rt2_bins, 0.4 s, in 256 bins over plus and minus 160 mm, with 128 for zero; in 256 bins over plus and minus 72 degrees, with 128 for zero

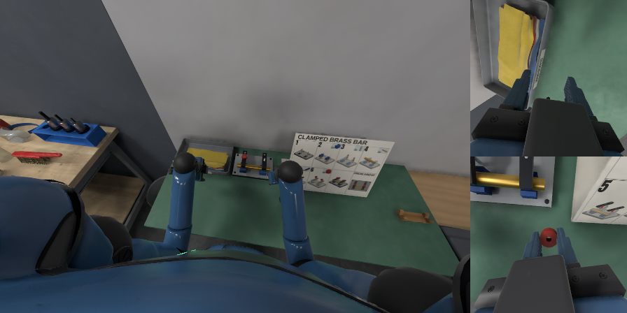R 460 -127 967, 35 1 -94, 25 -96 9, 28. L 445 218 974, 37 0 -93, -92 -8 -37, 58. Base. Head 9 54. Camera 102 9 1621, 57 9 -81, 15 -99 0

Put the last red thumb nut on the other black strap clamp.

0 164 144 129 130 134 144 255 128 128 128 128 128 128 97 128 128 128 128 128
